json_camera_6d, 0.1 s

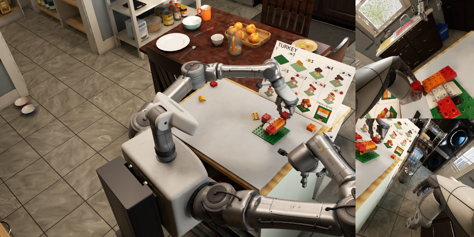R 501 219 1370, 11 73 67, 80 -47 38, 74, tips 11 6 134, 25 96 135, 7 96 135, -11 43 71. L 496 -18 1691, 11 74 67, -67 -44 60, 16, tips 15 -27 134, 17 -68 135, 7 -48 68, -11 -47 60. Base. Camera 1291, -11 -73 -67
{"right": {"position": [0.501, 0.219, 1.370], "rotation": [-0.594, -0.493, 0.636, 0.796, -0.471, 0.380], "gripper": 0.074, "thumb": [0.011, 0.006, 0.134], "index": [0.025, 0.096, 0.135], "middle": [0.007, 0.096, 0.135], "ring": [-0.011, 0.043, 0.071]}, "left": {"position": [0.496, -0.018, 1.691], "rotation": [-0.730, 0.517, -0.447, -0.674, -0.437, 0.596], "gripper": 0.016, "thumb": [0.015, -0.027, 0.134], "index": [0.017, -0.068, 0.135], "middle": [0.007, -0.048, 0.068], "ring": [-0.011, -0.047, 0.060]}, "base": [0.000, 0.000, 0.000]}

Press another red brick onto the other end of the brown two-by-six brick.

{"right": {"position": [0.501, 0.218, 1.371], "rotation": [-0.596, -0.491, 0.635, 0.795, -0.472, 0.381], "gripper": 0.075, "thumb": [0.012, 0.005, 0.134], "index": [0.026, 0.096, 0.135], "middle": [0.007, 0.096, 0.135], "ring": [-0.011, 0.044, 0.071]}, "left": {"position": [0.497, -0.010, 1.700], "rotation": [-0.728, 0.521, -0.446, -0.676, -0.436, 0.595], "gripper": 0.001, "thumb": [0.017, -0.047, 0.128], "index": [0.020, -0.048, 0.128], "middle": [0.007, -0.049, 0.068], "ring": [-0.011, -0.047, 0.060]}, "base": [0.000, 0.000, 0.000]}
